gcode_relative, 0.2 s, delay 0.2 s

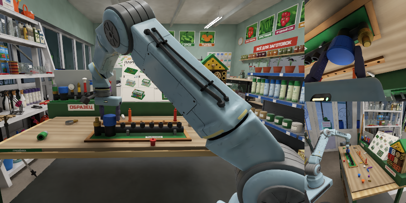R 642 -15 101, 0 0 -100, 87 49 0, 59. Base. Camera 42 324 288, 67 -72 -18, -73 -69 0

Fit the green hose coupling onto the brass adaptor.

G91 G1 X0.5 Y1.0 Z18.7 A0.1 B-0.2 C3.7 S59.3
